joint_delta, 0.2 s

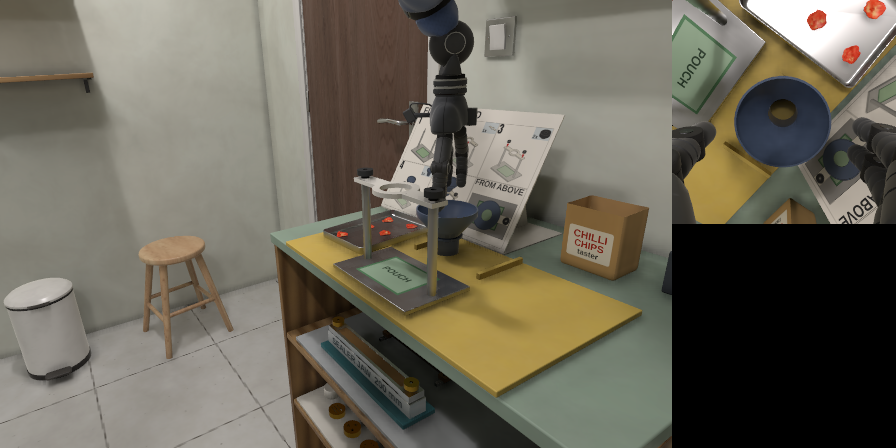R joints 101 16 -126 48 -71 29 111, 1037 -259 144, 1 0 -100, 97 23 1, 138, tips 0 -81 177, 15 79 178, -15 79 178. Torso joints 727. Base. Camera 232 -606 386, 74 58 -34, 60 -80 -5

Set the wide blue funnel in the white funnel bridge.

R488499503497507493502499t500500500i500500500m500500500 B500500500
